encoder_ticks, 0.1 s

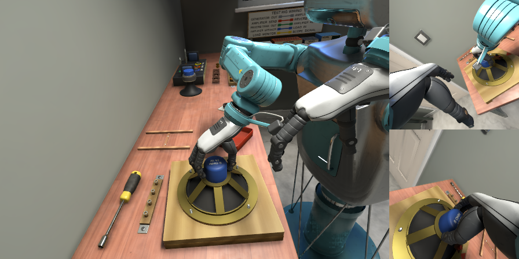R joints 120 -11 -92 80 69 -87 88, 519 143 945, -1 -2 -100, 100 7 -1, 52, tips 15 13 125, 21 80 125, 3 79 125. L joints 152 76 -86 133 101 -98 58, 390 291 1090, 0 0 -100, -100 0 0, 96, tips 15 12 123, 21 -106 124, 4 -106 125. Torso joints 177. Base. Camera 575 529 1310, -3 -85 -53, -99 10 -10
3408,1919,996,2954,2830,1062,3047,52,15,13,125,21,80,125,3,79,125,3773,2911,1067,3567,3198,933,2713,96,15,12,123,21,-106,124,4,-106,125,177,0,0,2048

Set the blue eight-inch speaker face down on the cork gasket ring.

3407,1919,995,2953,2829,1062,3047,65,15,4,124,21,89,125,3,88,125,3773,2911,1067,3567,3198,933,2713,96,15,12,123,21,-106,124,4,-106,125,177,0,0,2048
